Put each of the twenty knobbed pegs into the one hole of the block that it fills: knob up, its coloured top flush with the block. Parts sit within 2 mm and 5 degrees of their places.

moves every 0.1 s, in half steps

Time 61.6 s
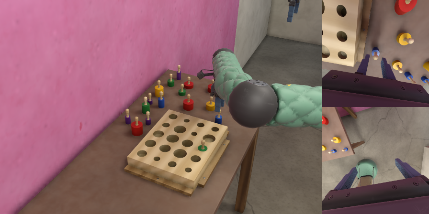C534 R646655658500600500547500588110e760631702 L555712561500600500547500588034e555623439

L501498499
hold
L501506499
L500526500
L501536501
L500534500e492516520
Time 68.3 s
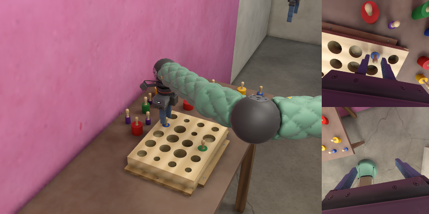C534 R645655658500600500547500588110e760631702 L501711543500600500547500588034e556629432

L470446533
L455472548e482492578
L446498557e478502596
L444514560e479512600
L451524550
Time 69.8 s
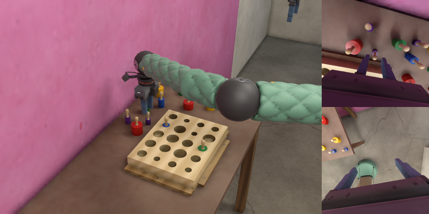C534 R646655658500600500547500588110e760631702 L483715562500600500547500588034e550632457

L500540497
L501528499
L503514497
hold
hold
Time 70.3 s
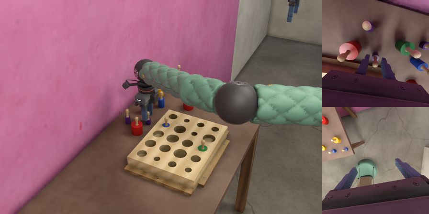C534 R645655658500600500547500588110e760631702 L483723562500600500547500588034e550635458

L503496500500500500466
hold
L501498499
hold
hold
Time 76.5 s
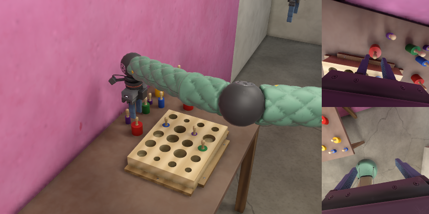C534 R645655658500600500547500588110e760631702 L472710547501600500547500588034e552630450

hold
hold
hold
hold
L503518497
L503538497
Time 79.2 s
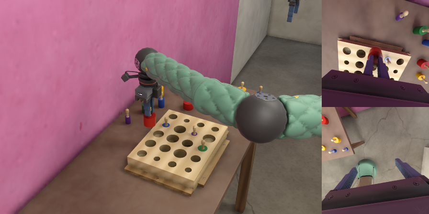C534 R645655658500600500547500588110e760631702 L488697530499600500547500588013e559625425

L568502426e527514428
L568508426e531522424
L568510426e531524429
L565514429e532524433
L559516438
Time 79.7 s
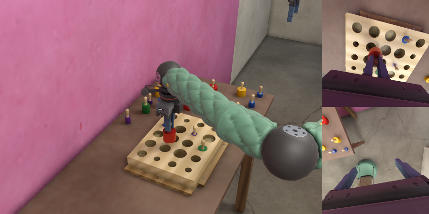C534 R645655658500600500547500588110e760631702 L504699512500600500547500588013e570631400

L548520449
L534518466
L518516482
L510510493
hold
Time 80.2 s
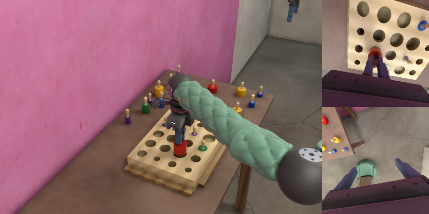C534 R645655658500600500547500588110e760631702 L513705501500600500547500588013e575636391

L503498500
hold
hold
L503502500
L503508500
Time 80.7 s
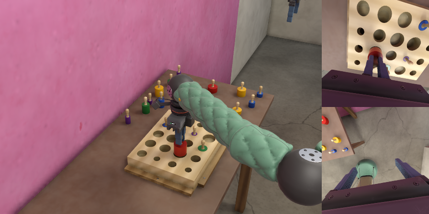C534 R645655658500600500547500588110e760631702 L513705501500600500547500588013e575637391

L501516499
L501520499
L503524500
L503524500
L503522500e489496517
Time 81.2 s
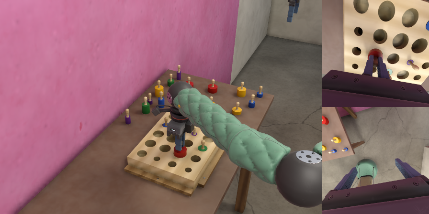C534 R645655658500600500547500588110e760631702 L513712501500600500547500588013e574638391

L503520500
L503514500
L503510500
hold
hold
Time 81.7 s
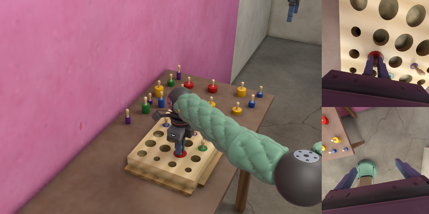C534 R645655658500600500547500588110e760631702 L513717501500600500547500588013e574638392

hold
hold
L503496500500500500521
hold
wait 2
L503492500
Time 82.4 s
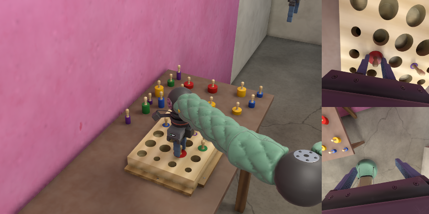C534 R645655658500600500547500588110e760631702 L513717501500600500547500588034e574638392

L503476500
L503456503
L500434514
L496426533e480472534
L490442564e463460565
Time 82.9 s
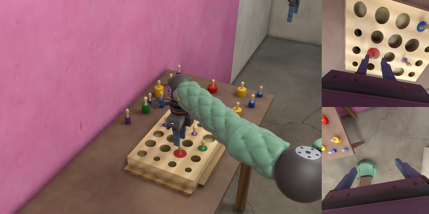C534 R645655658500600500547500588110e760631702 L512704504500600500547500588034e573635394

L486468591e452458588
L485486603e448466601
L483494602e451476603
L485496603e454478609
L486498599e459484606
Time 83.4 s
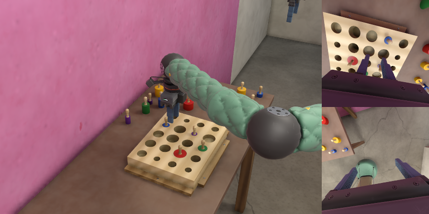C534 R645655658500600500547500588110e760631702 L507701531501600499547500588034e562626418

L485498603e462486612
L482504603e465492615
L482504600e471498612
L485504603e474502617
L485506600e478508616
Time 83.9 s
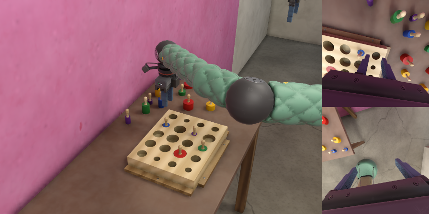C534 R645655658500600500547500588110e760631702 L502702560501600500547500588034e554623446

L483506602e482510620
L482510600e486516622
L483512596e491524617
L486516582e495526605
L490518564e498526588
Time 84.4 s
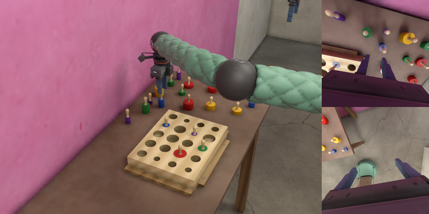C534 R645655658500600500547500588110e760631702 L497706587501600499547500588034e551626474

L493520538
L497518517
L499510504
hold
hold
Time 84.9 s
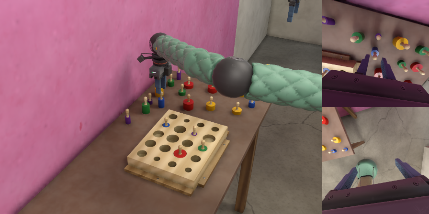C534 R646655658500600500547500588110e760630702 L496710593500600500547500588034e551628481

hold
hold
hold
L500498494
hold
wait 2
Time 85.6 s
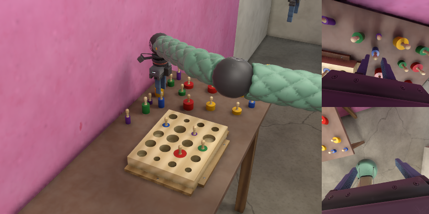C534 R646655658500600500547500588110e760630702 L496710593500600500547500588034e551628480

L501516499
L501536499
L500540497
L500528497
L503512497e500514520
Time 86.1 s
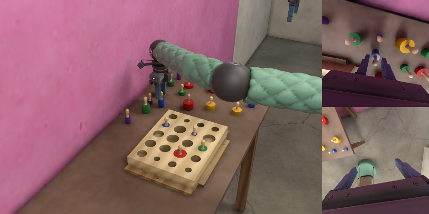C534 R645655658500600500547500588110e760630702 L496718593500600500547500588034e550633481

L503502497
hold
L500496497500500500466
hold
hold
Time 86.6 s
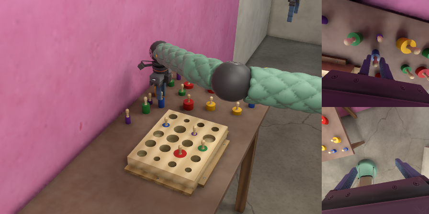C534 R646655658500600500547500588110e760630702 L496719593500600500547500588015e550632481

hold
L501494499
L501480496
L503462492
L503440477
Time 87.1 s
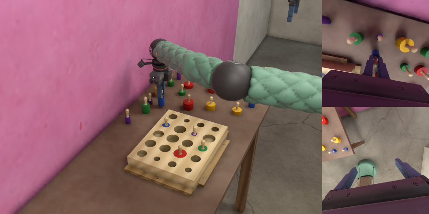C534 R645655658500600500547500588110e760630702 L496715592500600500547500588013e550631480

L504426459e504470476
L505428438
L508432421
L510446408
L508456401e508488424
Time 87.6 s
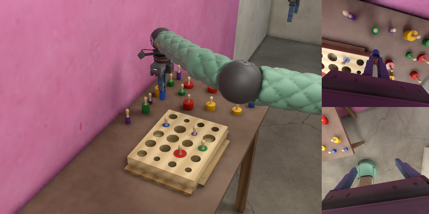C534 R646655658500600500547500588110e760630702 L498697575500600500547500588013e552622460

L508468398
L510470397
L511478398
L511482395e517506424
L510484397e521508422
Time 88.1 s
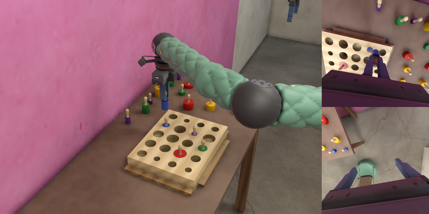C534 R645655658500600500547500588110e760631702 L500690547500600500547500588013e557621433

L511486395e524512422
L511488395e527516422
L512488397e527518428
L511490395e529522428
L511494398e531524432
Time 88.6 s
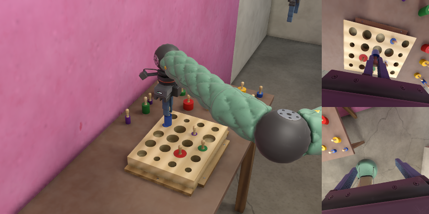C534 R645655658500600500547500588110e760631702 L503688518500600500547500588013e567625408

L511502395
L512512400
L511530407
L510546422
L508554446
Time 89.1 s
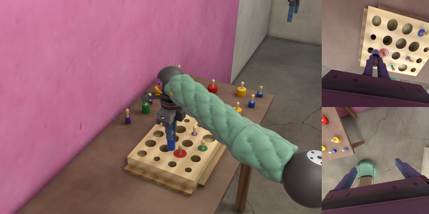C534 R645655658500600500547500588110e760631702 L505695491500600500547500588013e578636387

L506552472
L503538489
L503522497e493494510
L503508500e493492510
hold
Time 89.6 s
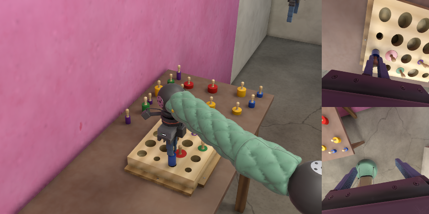C534 R645655658500600500547500588110e760631702 L505705487500600500547500588013e580639385

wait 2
L503496500
hold
L504494501
L504494504
hold
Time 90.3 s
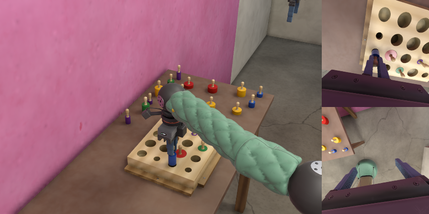C534 R645655658500600500547500588110e760631702 L506705488500600500547500588013e579639385

hold
L503498500
L504500499
L503502497
L501506499
L501514501
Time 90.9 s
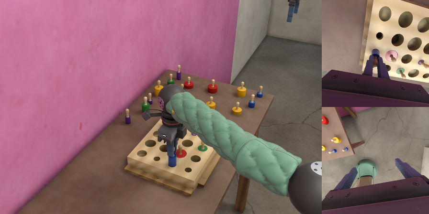C534 R645655658500600500547500588110e760631702 L506706487500600500547500588013e579640385

L503520503
L503524500
L504524499
L503522500
L503520500
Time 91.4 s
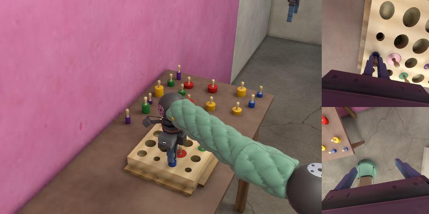C534 R645655658500600500547500588110e760631702 L506713487500600500547500588013e579641385

L503516500
L503508500
L501502501
hold
L503498500
hold
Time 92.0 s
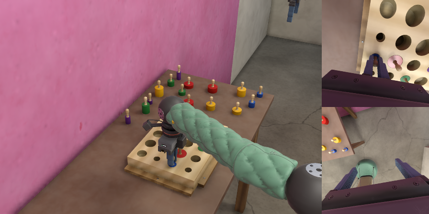C534 R645655658500600500547500588110e760631702 L506716487500600500547500588013e579642385

L503498500500500500521
hold
hold
hold
hold
hold
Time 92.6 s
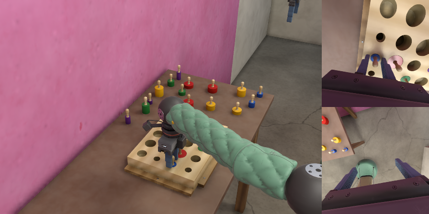C534 R645655658500600500547500588110e760631702 L506717487500600500547500588034e579642385

L503492500
L503474500
L500452503e494486509
L499430516e489476517
L494418534e478466534
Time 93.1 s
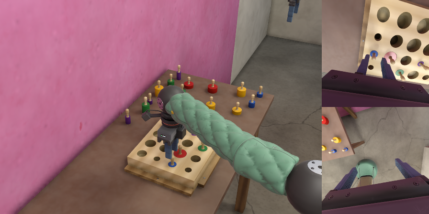C534 R645655658500600500547500588110e760631702 L505705490500600500547500588034e579639386

L485444564e459462561
L476478592e445460586
L472498608e438462605
L474502609e442466609
L475502605
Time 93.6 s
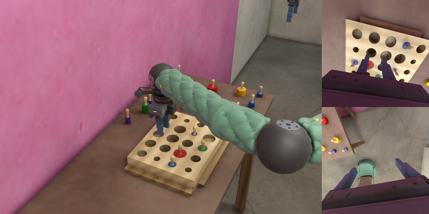C534 R645655658500600500547500588110e760631702 L498701516501600500547500588034e566629407

L475500605
L474500603
L474500606e459488618
L474504606e464490622
L475504605e469500619
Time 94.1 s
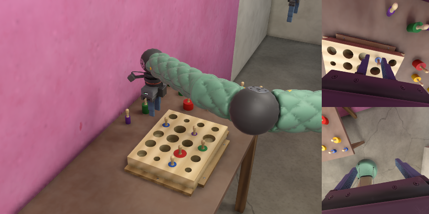C534 R645655658500600500547500588110e760630702 L490703545501600499547500588034e556625435

L475504605e472508625
L474506603e478512625
L472506605e482518629
L474510601e488522629
L479514586
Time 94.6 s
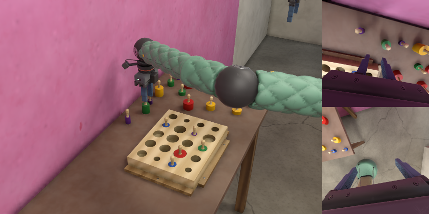C534 R645655658500600500547500588110e760631702 L482706574501600500547500588034e551627466

L483514571
L487514544
L494514523
L499508507
hold
